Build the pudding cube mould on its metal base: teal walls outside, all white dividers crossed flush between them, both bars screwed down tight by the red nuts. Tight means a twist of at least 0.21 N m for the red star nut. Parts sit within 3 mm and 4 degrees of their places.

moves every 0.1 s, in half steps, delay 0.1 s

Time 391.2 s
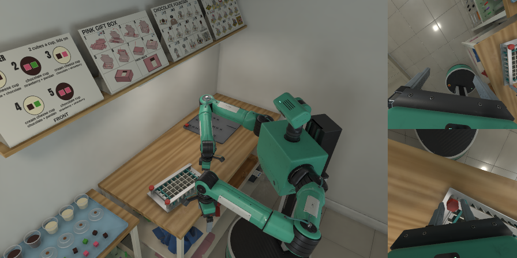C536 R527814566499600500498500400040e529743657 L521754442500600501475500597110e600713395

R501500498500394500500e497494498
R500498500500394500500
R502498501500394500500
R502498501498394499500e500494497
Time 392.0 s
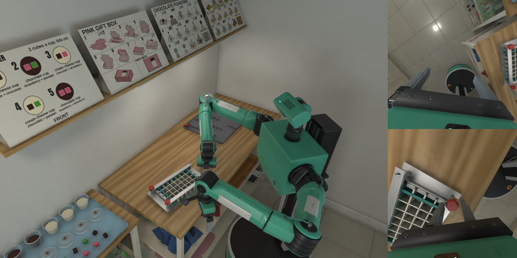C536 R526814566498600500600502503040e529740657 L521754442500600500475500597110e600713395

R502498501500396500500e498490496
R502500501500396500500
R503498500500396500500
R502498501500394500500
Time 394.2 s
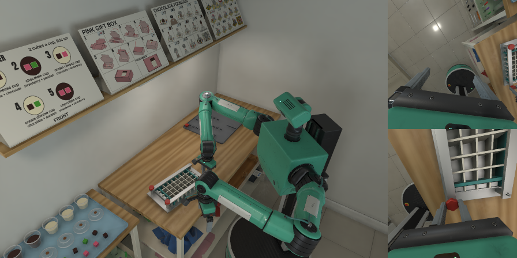C536 R527814566498600500431499572030e529736656 L521754442500600501475500597110e600713395

R502498501500604500500e500504500
R502498501500606500500
R502498501500606500500
R502498501500604500500e498502499
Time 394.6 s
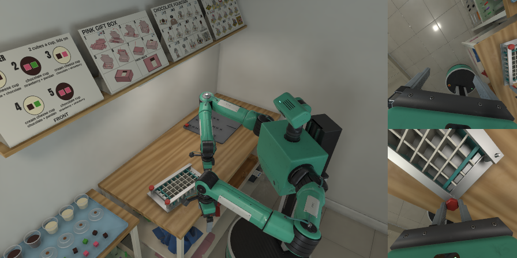C536 R527814566499600500500500600030e529738656 L521754441500600501475500597110e601713395

R502498501500606500500
R502498501502606501500
R503498502502604501500
R503498502500604500500e500504497
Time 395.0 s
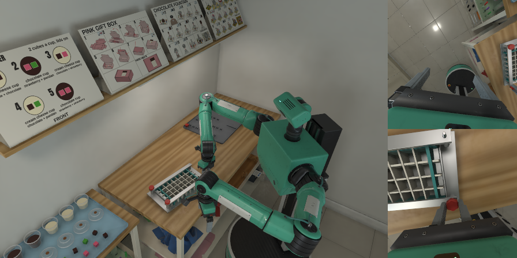C536 R526814566498600500572501569030e529739656 L521754442500600501475500597110e600713395

R503498502500606500500
R503498502500606500500
R503498502500606500500e500504500
R503498502502606501500
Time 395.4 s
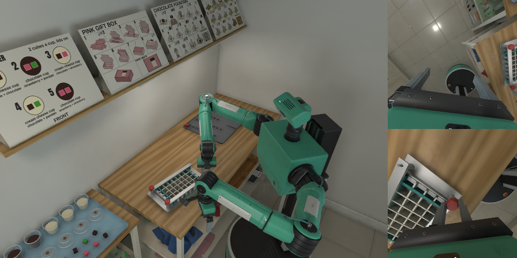C536 R526814565499600500600501497030e529740657 L521754441500600501475500597110e601713395

R503498502502606501500
R503498502502606501500
R503498502500604500500e500502500
R506498502500604500500
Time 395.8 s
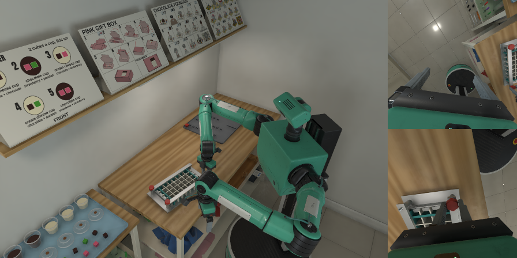C536 R526814566498600500566501425030e529742657 L521754442500600501475500597110e601713395

R506500502500604500500
R506500502501606498500
R504500501501606498500e497502495
R504500501500606500500
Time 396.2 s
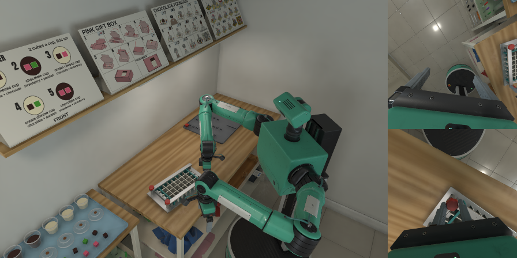C536 R526814566498600500492500400030e529743658 L521754442500600501475500597110e601713395

R504500501500606500500
R504500501500604500500
R504500501500606500500e497504498
R504500501500584500500
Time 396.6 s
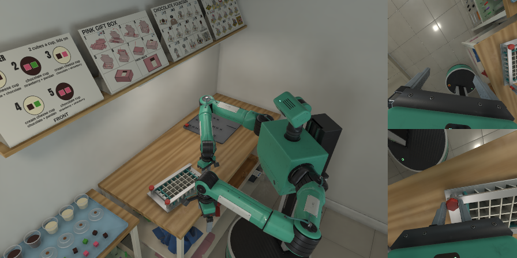C536 R526814566498600500423499436030e529745658 L521754442500600501475500597110e601713395

R504498501500540500500
hold
hold
R504498501500500500510
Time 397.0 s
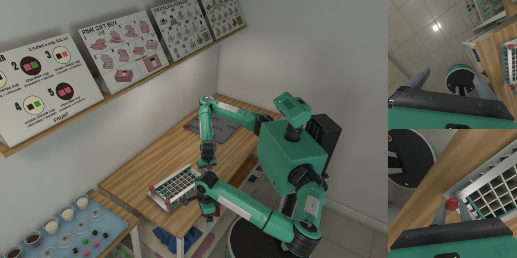C536 R526814566498600500405498469030e529745658 L521754442500600501475500597110e601713395

hold
R503500500
R501500498
R501498498500492500500
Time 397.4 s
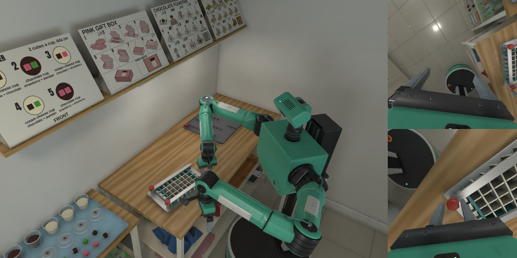C536 R527814566498600500405498469040e529745658 L521754442500600501475500597110e600713395

R502498501500454500500
R502498501500414500500
R502498501498396499500e497494498
R502498501500394500500
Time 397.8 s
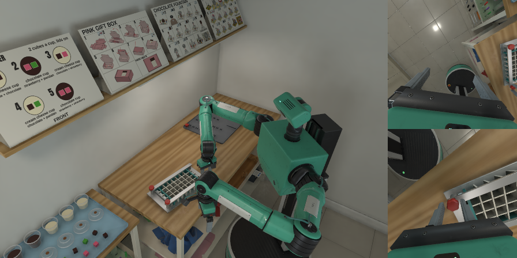C536 R527814566498600500420499440040e529745658 L521754442500600501475500597110e600713395

R502498501500396500500e498490496
R503500500500396500500
R500498500500394500500
R502498501500394500500e498492496
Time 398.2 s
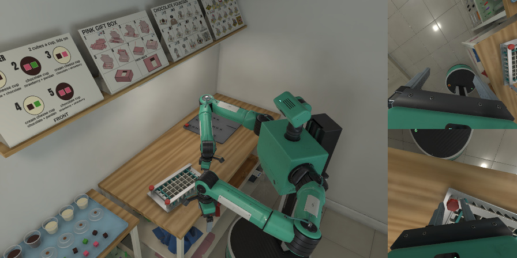C536 R527814566499600500488500401040e529743657 L521754442500600501475500597110e600712395

R502498501500396500500
R503498500500396500500
R503498500500394500500e498496499
R502500501498394499500
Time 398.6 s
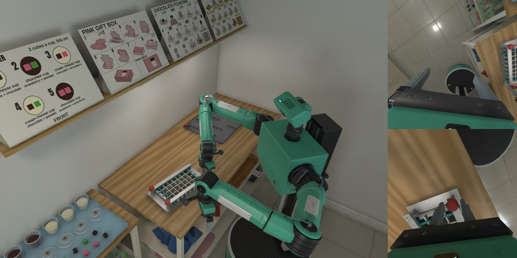C536 R527814566498600501564502423040e529742657 L521754442500600501475500597110e600713395

R500498500498394499500e500494500
R500498500500396500500
R503498500500394500500e497492495
R504500501500396500500
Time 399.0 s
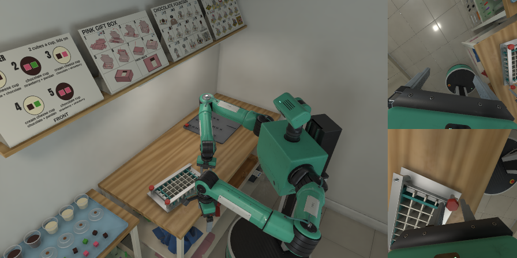C536 R526814566498600500600502493040e529740657 L521754442500600501475500597110e600713395

R502498501500396500500
R502500501500396500500e498492496
R500498500500394500500
R502498501500394500500
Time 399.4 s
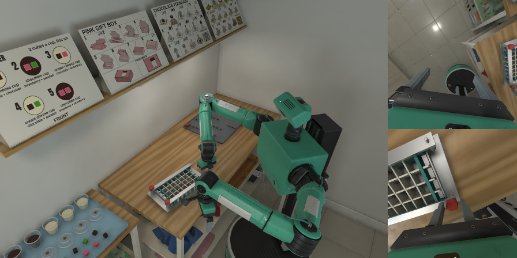C536 R527814566498600500575501566040e529739656 L521754442500600501475500597110e600713395

R502498501500394500500e500496500
R502498501500394500500
R503498500500394500500e498492496
R502498501500394500500
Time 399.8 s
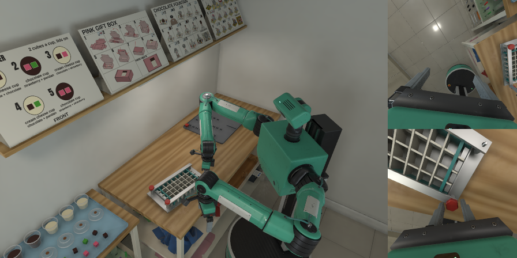C536 R527814566498600500504500600040e529738656 L521754442500600501475500597110e600713395

R502498501500394500500
R502498501501400498500e497492495
R502498501500440500500
R501500498500480500500
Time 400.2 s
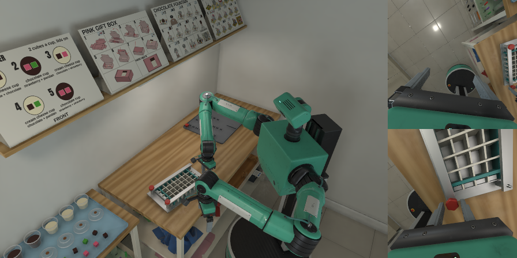C536 R527814566499600500432499573040e529736656 L521754442500600501475500597110e600713395

R503500500
hold
R502498501500502500460
hold
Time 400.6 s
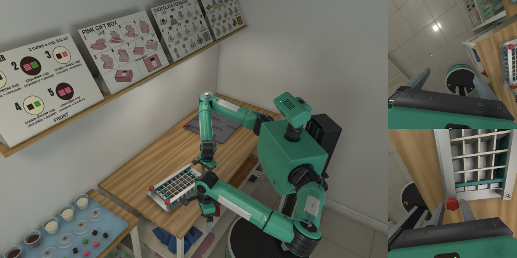C536 R527814566499600500425499566040e528736656 L521754442500600501475500597110e600713395

hold
hold
R502498501499506502500
R503498500499544502500
